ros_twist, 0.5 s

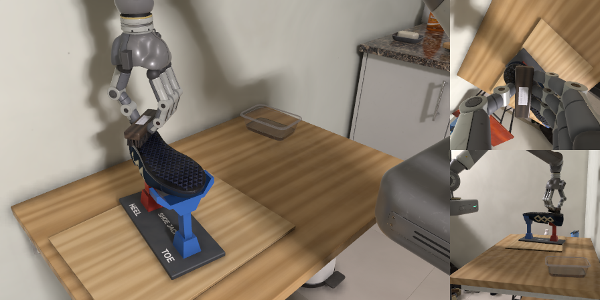R 616 289 241, 0 0 -100, -77 -63 -1, 28, tips 0 -29 175, 30 22 178, 0 22 178, -30 22 177. Base. Camera -90 613 588, 70 -52 -49, -60 -80 -1

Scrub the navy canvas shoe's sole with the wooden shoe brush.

twist: {linear: {x: 0.108, y: -0.009, z: -0.013}, angular: {x: 0.00, y: 0.03, z: 0.00}}
gripper: {position: 0.013}
thumb: {thumb_x: 0.000, thumb_y: 0.000, thumb_z: 0.000}
index: {index_x: 0.000, index_y: 0.000, index_z: 0.000}
middle: {middle_x: 0.000, middle_y: 0.000, middle_z: 0.000}
ring: {ring_x: 0.000, ring_y: 0.000, ring_z: 0.000}
cmd_vel: {linear: {x: 0.000, y: 0.000}, angular: {z: 0.000}}
